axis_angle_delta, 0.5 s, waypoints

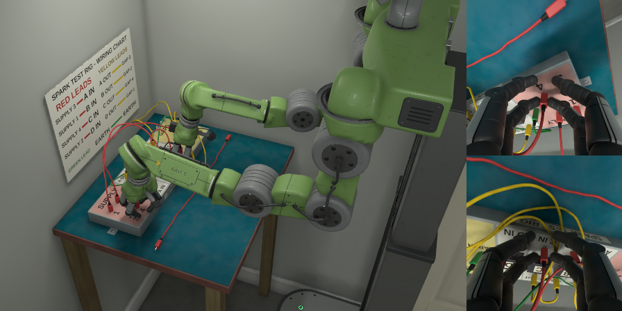R 594 -64 65, 23 6 -97, -28 96 0, 23, tips 18 -20 147, 18 19 147, -18 16 146, -18 -17 146. L 605 169 64, 18 -17 -97, 52 85 -6, 19, tips 18 18 146, 18 -17 147, -18 -12 145, -18 12 145. Base. Camera 20 1010 1092, 26 -72 -64, -93 -36 2

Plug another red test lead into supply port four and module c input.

right position: 0.5 0.2 1.1; rotation: -0.25 0.97 0.00 7.1; gripper: 2.5; thumb: 0.0 -0.1 0.0; index: 0.0 0.1 0.0; middle: 0.0 0.5 0.1; ring: 0.0 -0.4 0.0
left position: 0.4 -0.3 1.2; rotation: 0.76 0.64 -0.12 7.8; gripper: 2.5; thumb: 0.0 0.3 0.0; index: 0.0 -0.3 0.0; middle: 0.0 -0.3 0.0; ring: 0.0 0.3 0.0
base: 0.0 0.0 0.0
